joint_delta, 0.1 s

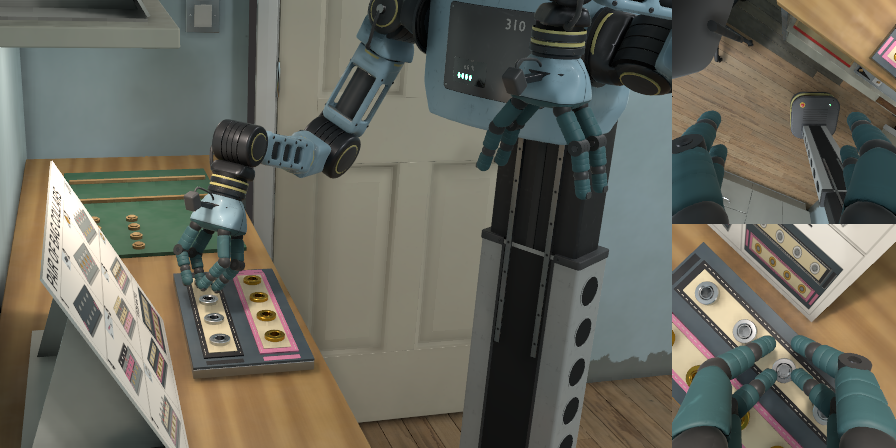R joints 11 20 -14 103 21 -83 95, 527 -215 926, 41 11 -91, 24 -97 -1, 13, tips 19 -15 131, 19 14 131, -19 15 131, -19 -15 131. L joints 126 65 -110 109 108 -98 133, 431 290 1209, 0 0 -100, 0 -100 0, 112, tips 19 66 131, 19 -66 131, -19 -66 131, -19 66 131. Torso joints 817. Base. Camera 1326 813 1494, -68 -65 -34, -70 71 5

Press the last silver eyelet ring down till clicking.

R474513522525503497508499t500501500i500500501m500499500r500500500 L500500500501500500501500 B500500500
